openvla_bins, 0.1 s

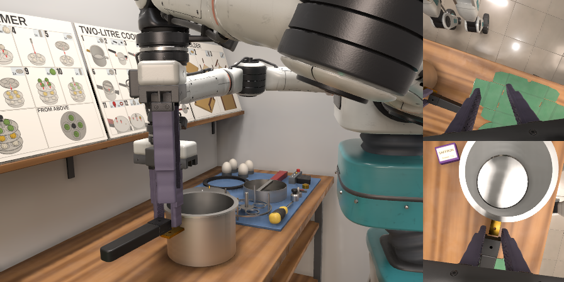R -92 164 782, 2 99 16, 88 6 -48, 33. L -57 62 508, 2 99 16, 0 16 -99, 55. Base. Camera 412, -3 -99 -16

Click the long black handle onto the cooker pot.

128 129 128 128 128 128 0 128 128 128 128 128 128 110 128 128 128
